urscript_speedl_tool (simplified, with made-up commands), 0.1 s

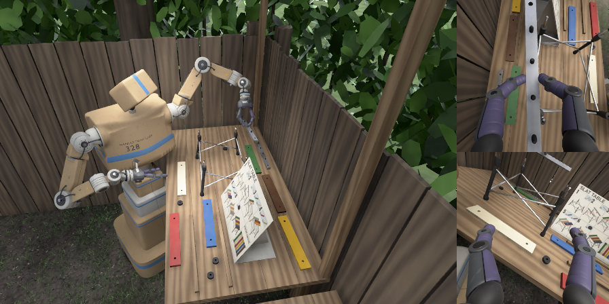R -353 995 1146, 88 22 42, 47 -39 -79, 126, tips 0 -74 146, 0 74 147. L 112 849 1412, 5 79 -61, -96 -14 -26, 17, tips 0 16 146, 0 -17 146. Base. Camera 1151, 1 60 80, 100 -1 0

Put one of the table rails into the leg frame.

right: speedl(in_tool([0.000, 0.000, 0.000, 0.00, 0.00, 0.00]), a=5)
right: rq_move(0)
right: set_thumb([0.000, 0.000, 0.000])
right: set_index([0.000, 0.000, 0.000])
left: speedl(in_tool([0.066, 0.110, 0.140, -0.12, -0.12, 0.16]), a=5)
left: rq_move(251)
left: set_thumb([0.000, 0.000, 0.000])
left: set_index([0.000, 0.000, 0.000])
set_base([0.000, 0.000, 0.00])
